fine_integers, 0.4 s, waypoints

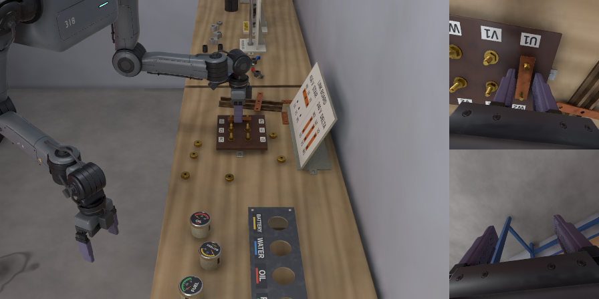R 250 -290 833, 0 0 -100, 0 100 0, 94. L 333 394 849, 1 0 -100, -38 92 0, 31. Base. Camera 927 -953 1775, -35 73 -59, 90 43 -1
24992,-29010,83328,2,-31415,2,9400,33329,39433,84910,-6133,30756,-15,3104,0,0,0

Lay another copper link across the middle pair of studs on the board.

24984,-28996,83325,1,-31415,1,9400,35762,41956,87595,780,31353,73,3104,3,4,-1
